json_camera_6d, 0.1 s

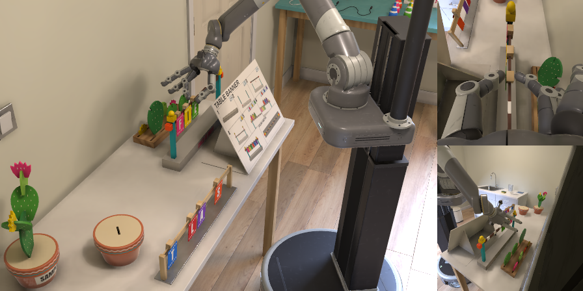R -94 -188 2047, -34 93 -14, -90 -28 33, 19, tips 0 -22 176, 30 122 159, 0 20 177, -30 113 167. Base. Camera 2001, 1 -83 -56
{"arm": {"position": [-0.094, -0.188, 2.047], "rotation": [-0.271, -0.238, -0.933, -0.900, -0.280, 0.333], "gripper": 0.019, "thumb": [0.000, -0.022, 0.176], "index": [0.030, 0.122, 0.159], "middle": [0.000, 0.020, 0.177], "ring": [-0.030, 0.113, 0.167]}, "base": [0.000, 0.000, 0.000]}

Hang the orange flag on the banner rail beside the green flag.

{"arm": {"position": [-0.094, -0.194, 2.044], "rotation": [-0.271, -0.238, -0.933, -0.900, -0.280, 0.333], "gripper": 0.025, "thumb": [0.000, -0.025, 0.176], "index": [0.030, 0.124, 0.158], "middle": [0.000, 0.024, 0.178], "ring": [-0.030, 0.123, 0.159]}, "base": [0.000, 0.000, 0.000]}
